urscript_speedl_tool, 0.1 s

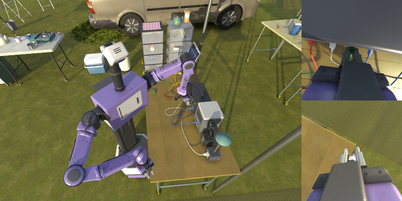R -51 1039 269, 25 93 -27, -74 1 -67, 24. L 310 1100 916, 37 93 3, 7 0 -100, 15. Base. Camera 1154, -3 75 66, 100 4 0

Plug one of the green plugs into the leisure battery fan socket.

speedl(in_tool([0.000, 0.000, 0.000, 0.00, 0.00, 0.00]), a=5) # right
rq_move(190) # right
speedl(in_tool([0.010, -0.001, 0.005, 0.00, 0.00, 0.00]), a=5) # left
rq_move(255) # left
set_base([0.000, 0.000, 0.00])
